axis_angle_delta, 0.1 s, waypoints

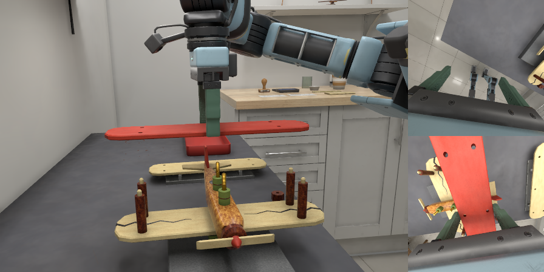R 516 -236 186, 0 1 -100, -24 -97 -1, 74. L 445 169 202, 0 0 -100, 0 -100 0, 110. Base. Camera 713 254 288, -35 -91 -22, -93 36 -3

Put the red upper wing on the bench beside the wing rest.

right position: -2.7 -11.0 -1.2; rotation: -0.41 0.52 0.75 0.8; gripper: 6.9
left position: 0.0 0.0 0.0
base: 0.0 0.0 0.0
